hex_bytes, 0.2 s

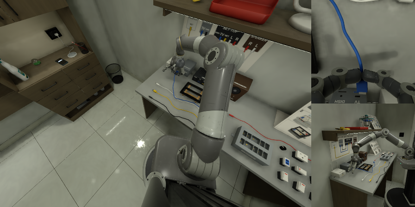R 177 660 708, -1 100 3, -79 -3 62, 0, tips 0 -15 158, 30 108 170, 0 8 161, -30 109 170. Base. Camera 741, 0 86 51, 100 0 0

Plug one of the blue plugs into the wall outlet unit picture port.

6E37A78E37FA7F483CFFF800800800800800800800800800800800800800800800
